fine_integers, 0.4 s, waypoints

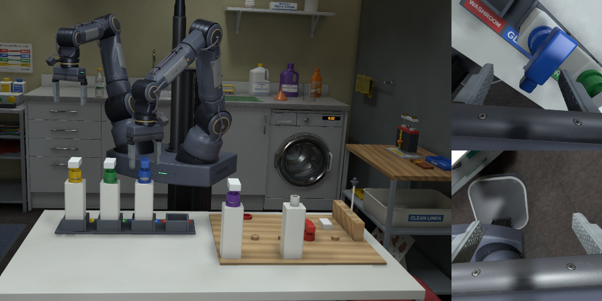R 307 -260 356, 0 0 -100, 0 -100 0, 110. L 451 150 215, 0 0 -100, 91 -42 0, 80. Base. Camera 1867 1034 635, -90 -38 -22, -40 91 5
30669,-25974,35644,-31411,17,32,11000,45072,14961,21511,26460,16882,-24,8002,0,0,0

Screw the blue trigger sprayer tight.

30691,-25961,35636,-31409,15,34,11000,40677,14264,21518,17146,26300,20,8618,-13,18,-1
